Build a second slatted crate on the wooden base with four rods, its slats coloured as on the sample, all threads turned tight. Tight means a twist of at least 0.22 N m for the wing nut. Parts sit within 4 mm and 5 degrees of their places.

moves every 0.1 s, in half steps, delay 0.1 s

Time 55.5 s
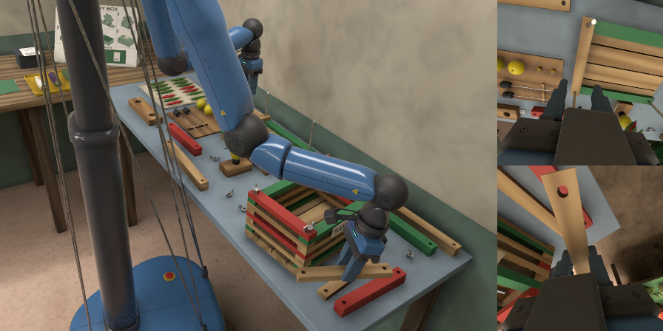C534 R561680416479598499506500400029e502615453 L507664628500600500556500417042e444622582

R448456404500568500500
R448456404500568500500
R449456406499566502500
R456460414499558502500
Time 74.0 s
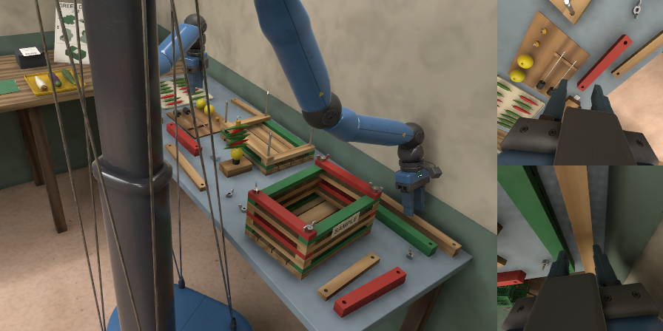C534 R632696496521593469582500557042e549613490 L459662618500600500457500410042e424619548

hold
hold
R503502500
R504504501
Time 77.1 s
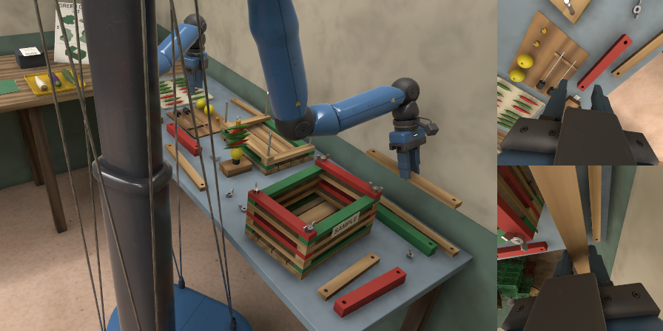C534 R619662495522593469582500557029e533620485 L459662618500600500457500410042e424619548

hold
hold
hold
R500498500 B501502500
B506511500
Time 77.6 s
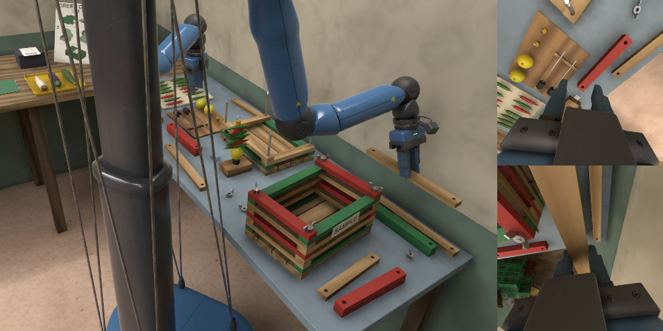C534 R619662495522593469582500557029e533620485 L459662618500600500457500410042e424619548

B514524501
B521535502
B522537502
B519531501
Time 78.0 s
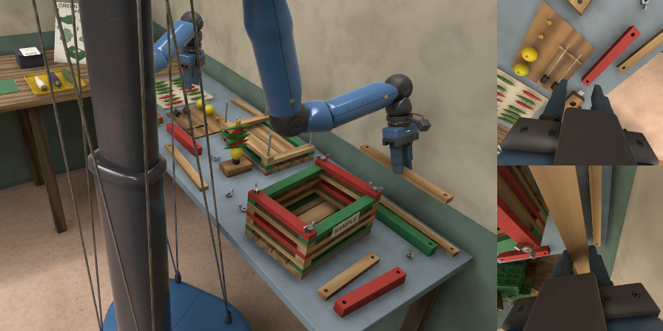C534 R614662502521593470582500557029e527620494 L453661625499600501457501410042e418619556

B511518501
hold
hold
hold
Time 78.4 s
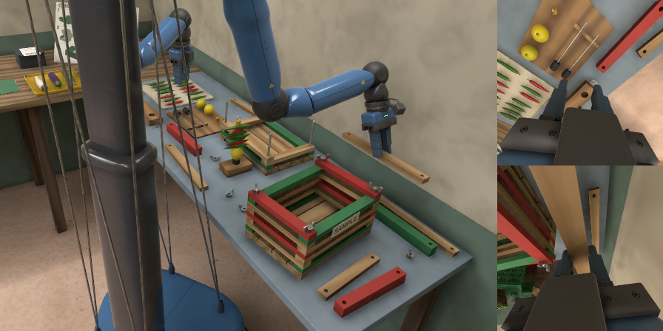C534 R606660517523592468582500558029e521620504 L444663639501600499458499409042e412619566

hold
hold
hold
hold
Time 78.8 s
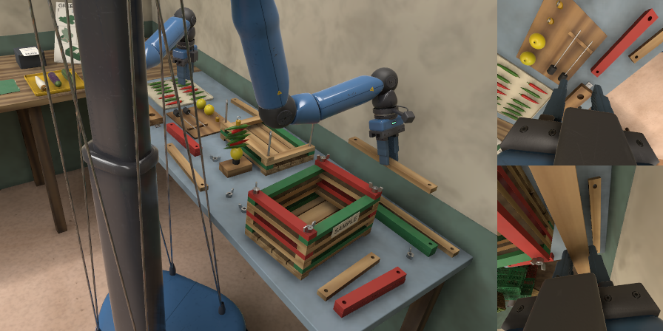C534 R609662511521593470582500557029e522620502 L448661634499600501457500410042e413619564

hold
hold
hold
B502504500
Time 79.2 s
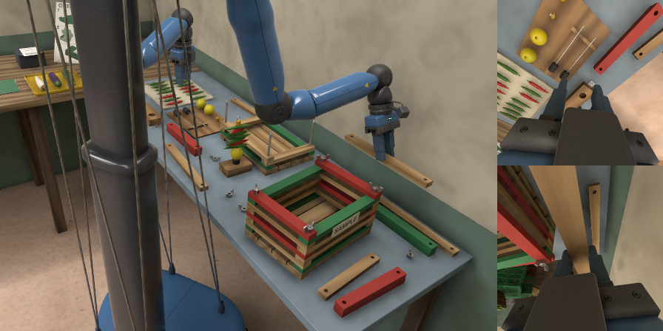C534 R607661514522593469582500558029e521620503 L446662636500600500458500409042e412619565

B508515500
B516528500
B520535500
B518533500
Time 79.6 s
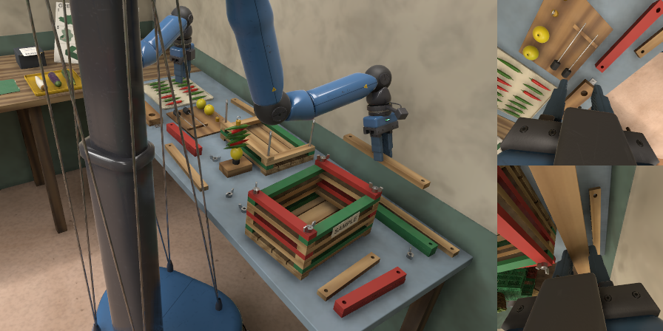C534 R605662517521593470582500557029e517620509 L444661639499600501457501410042e408619571

B512522499
hold
hold
hold
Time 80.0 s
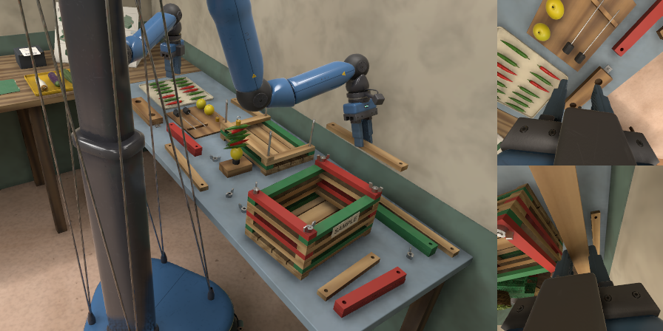C534 R595660531523592468582500558029e510620519 L434663654501600499457499410042e401619581

hold
hold
hold
hold
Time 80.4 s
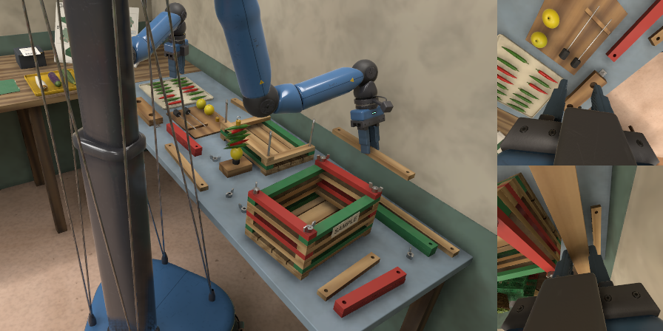C534 R599662525521593470582500557029e511620517 L438661648499600501457500410042e403619579

hold
hold
hold
R496502507 B500500500
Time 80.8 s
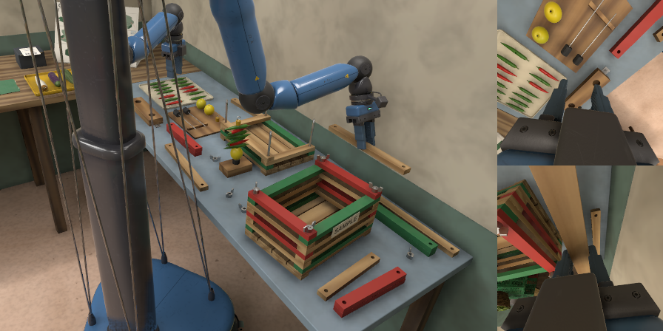C534 R597661529522593469582500557029e511620518 L436662651500600500457500410042e402619580

R482498530
R466496555
R453496576
R446498590
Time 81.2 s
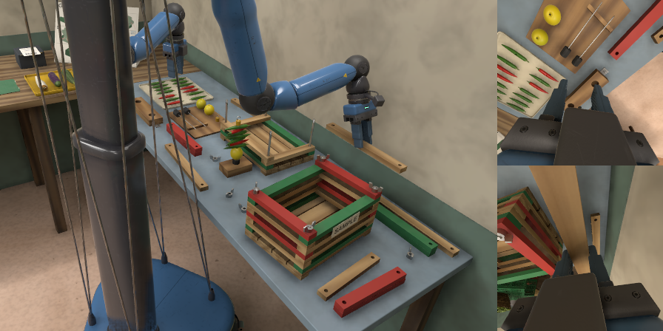C534 R594661534522593469582500557029e509620519 L436662650500600500457500410042e402619580

R440502599
R439502604
R438500605
R437500607
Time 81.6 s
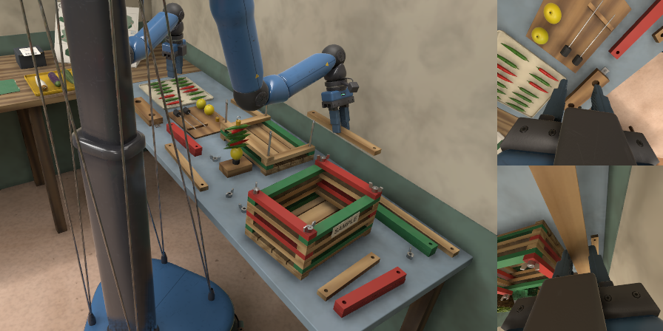C534 R580661556522592469582500557029e506620524 L436662650500600500457500410042e402619580

R437500609
R437500609
R435498608500502500500
R437498607
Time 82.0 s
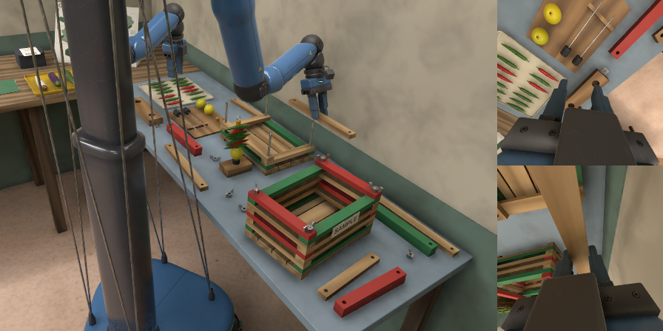C534 R566662580522592469582500557029e506618534 L436662650500600500457500410042e402619580

R439500604502500501500
R442502598
R447506589
R460510568
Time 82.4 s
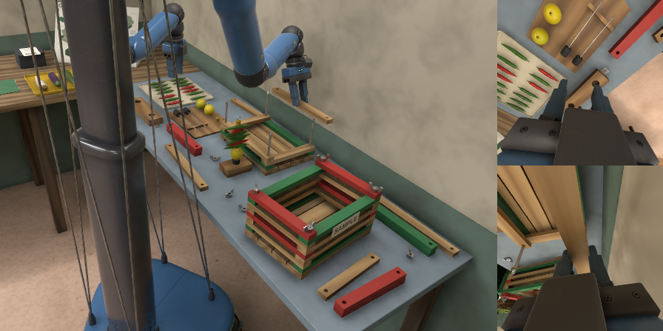C534 R552662603522592468582500557029e506612549 L436662650500600500457500410042e402619580

R475512544
R489510522
R496508507
hold
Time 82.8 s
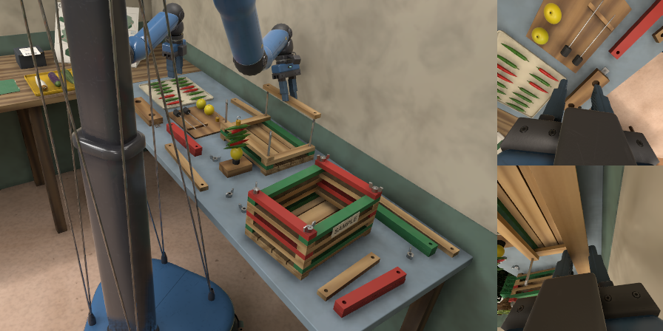C534 R546664614522592469582500557029e505608557 L436662651500600500457500410042e402619580

hold
R500500500
R500500500
hold
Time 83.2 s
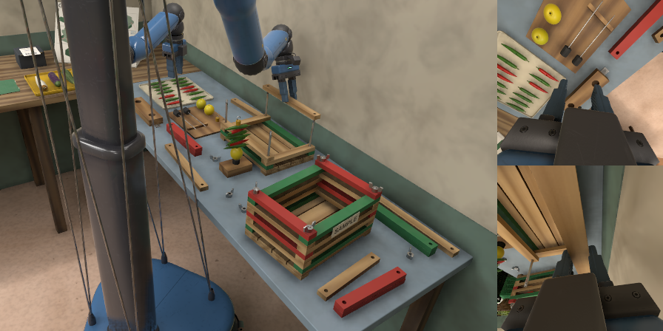C534 R546665614522593469582500557029e505607557 L436662650500600500457500410042e402619580

R501498498
R504500498
R503502500
R500504500
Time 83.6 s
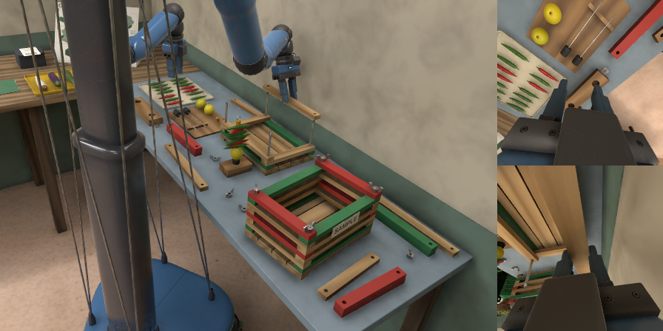C534 R546665614522593469582500557029e505607557 L436662650500600500457500410042e402619580

R498512499
R498520499
R500522500
R500520500
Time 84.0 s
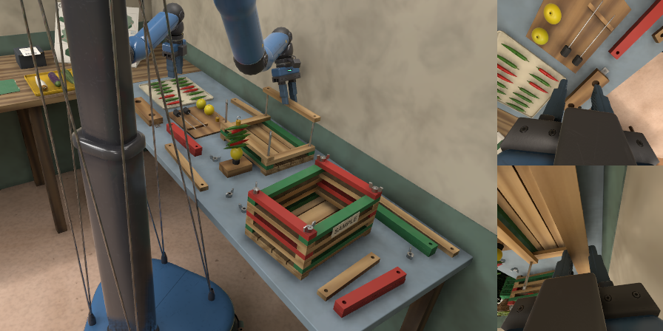C534 R546668614522592469582500557029e506607557 L436662650500600500457500410042e402619580

hold
R500502500
hold
hold
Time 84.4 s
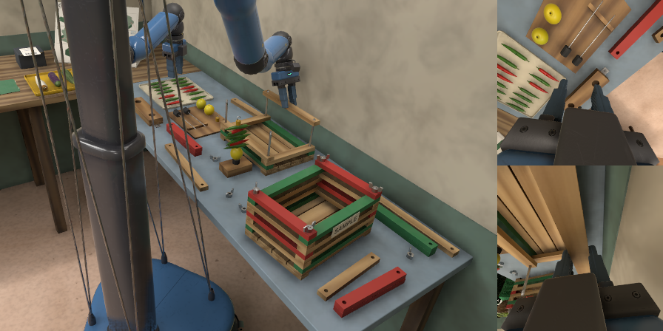C534 R546671614522593469582500557029e506607558 L436662650500600500457500410042e402619580

R500510500
R500526500
R500546500
R500562500
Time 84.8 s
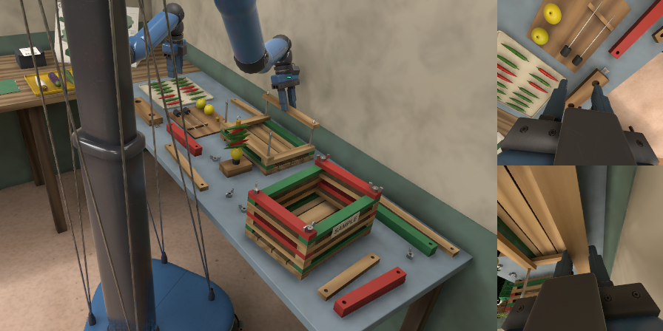C534 R546675614522592469582500557029e506607558 L436662650500600500457500410042e402619580

R500570500
R500570500
R499552502
R499532502500500500513
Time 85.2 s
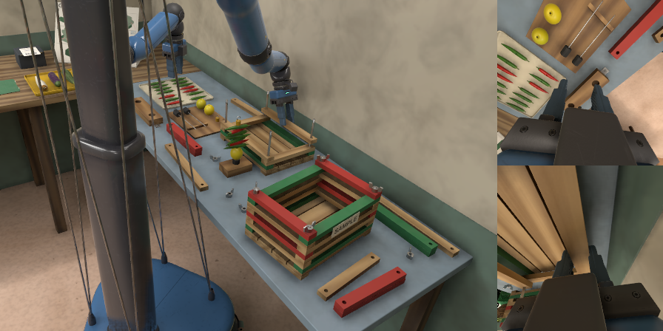C534 R546691614522592469582500557029e508602564 L436662650500600500457500410042e402619580

R500514500
R500504500
hold
hold
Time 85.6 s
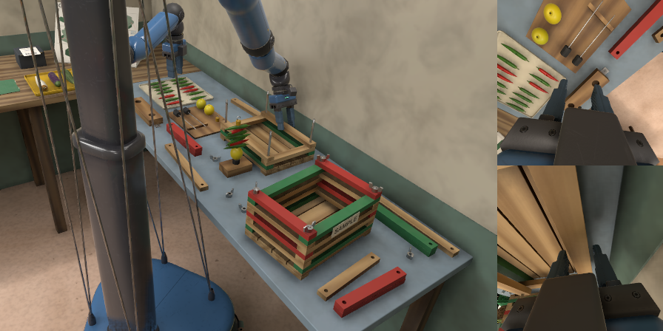C534 R546694614522592469582500557042e510597569 L436662650500600500457500410042e402619580

hold
R500488500
R500474500
R500454497
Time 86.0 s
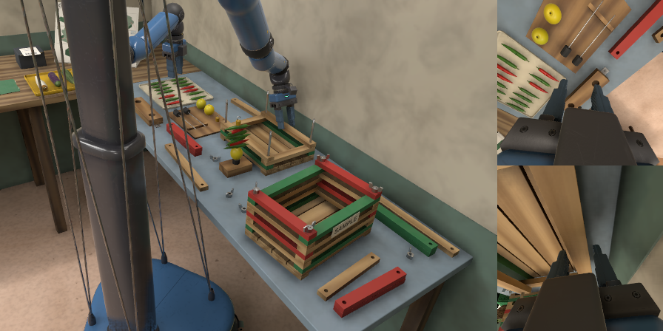C534 R546692614522592469582500557042e509598568 L436662650500600500457500410042e402619580

R500434497
R498420499
R498410499
R498414499
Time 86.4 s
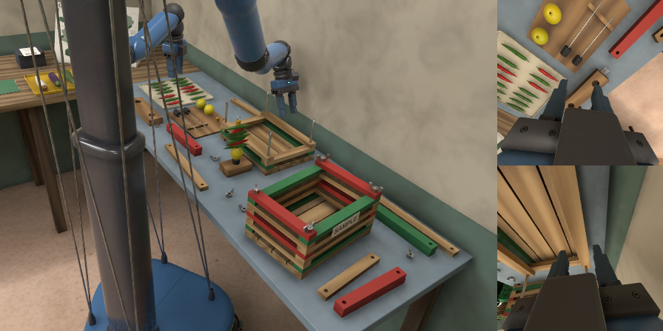C534 R546677614522593469582500557042e506606559 L436662650500600500457500410042e402619580

R500428500
R500448500
R501468498
R501484498
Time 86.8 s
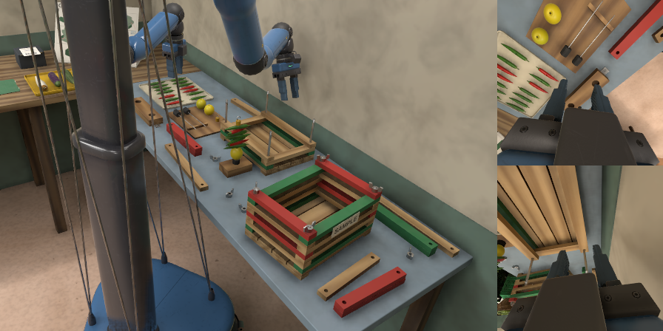C534 R546663614522593469582500557042e505607557 L436662650500600500457500410042e402619580

hold
hold
hold
B499498500
B495491500
